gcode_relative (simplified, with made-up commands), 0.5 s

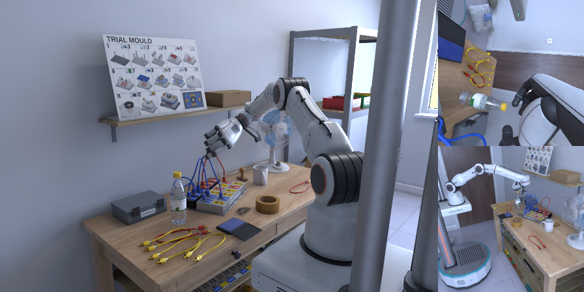R 710 -204 265, 65 48 -58, -59 80 0, 30, tips 23 30 156, 23 102 158, 9 61 106, -14 57 95, -30 55 84. Base. Camera -209 718 641, 65 -71 -25, -74 -67 0

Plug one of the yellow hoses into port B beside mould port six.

G91 G1 X-33.7 Y36.1 Z-2.0 A6.1 B14.7 C-11.1 S20.8
M100 (thumb) 1.2 3.1 -2.2
M100 (index) 1.7 -8.5 -2.5
M100 (middle) 0.0 1.0 -0.1
M100 (ring) 0.0 0.0 -0.7
M100 (little) -0.4 0.0 0.9
M100 (base) -0.2 0.3 0.0
